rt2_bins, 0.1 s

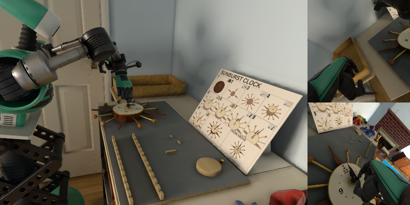R 482 1 90, -1 -2 -100, 9 -100 2, 3, tips 17 33 107, 18 56 109, 7 45 63, -10 43 56, -22 42 51. L 426 298 168, -1 1 -100, -100 -1 1, 13, tips 18 -27 107, 17 -67 108, 6 -44 74, -10 -40 66, -22 -39 59. Base. Camera 291 -984 457, 30 89 -34, 95 -30 3

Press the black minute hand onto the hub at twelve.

0 128 128 126 128 128 128 255 128 130 127 128 126 127 128 128 128 128 128 128 128 128 128 128 128 128 128 128 128 219 128 128 128 128 128 128 128 128 128 128 128 128 128 128 128 128 128 128
